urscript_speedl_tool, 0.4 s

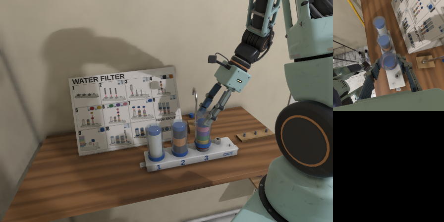R 111 343 604, -53 84 -10, -19 -1 98, 55. Base. Camera 1367, -2 47 88, 100 5 0

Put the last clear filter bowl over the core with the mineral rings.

speedl(in_tool([-0.008, -0.002, 0.014, 0.00, 0.00, 0.00]), a=5)
rq_move(172)
set_base([0.000, 0.000, 0.000])
